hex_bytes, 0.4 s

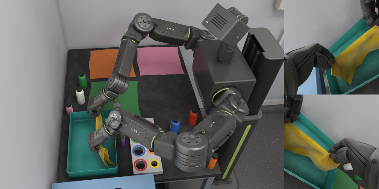R -170 990 792, 0 100 0, -99 0 -12, 0, tips 12 46 99, 20 49 106, 3 50 106, -11 42 102, -23 43 92. L -152 991 638, 0 100 0, 99 0 12, 0, tips 16 -43 100, 18 -52 106, 4 -38 104, -10 -39 103, -23 -40 92. Base. Camera 1107, 2 73 68, 100 -3 0

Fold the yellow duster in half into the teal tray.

8038EF8B47D08157FBFFF8008008008008008008008008008008008008008008007FB7118BD8377ED802FFF800800800800800800800800800800800800800800800800800800
